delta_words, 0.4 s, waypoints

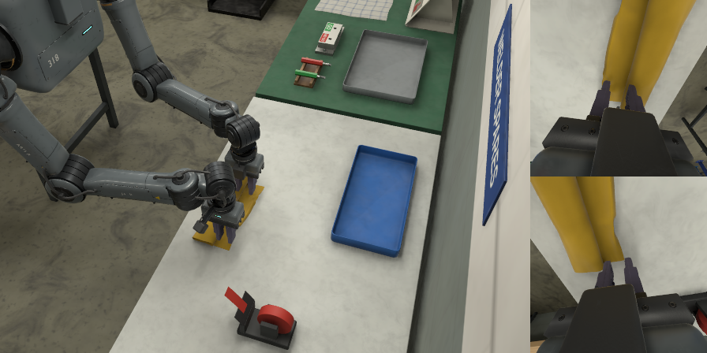R -109 1077 793, 1 100 -1, 94 -1 -35, 22. L -62 1075 959, 0 100 0, -94 0 35, 29. Base. Camera 1976, 0 73 68, 100 1 0

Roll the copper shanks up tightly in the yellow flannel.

R right 11 down 12 away 30 tipaway 0 L right 40 down 13 away 27 tipaway 0 close 7 B500500500
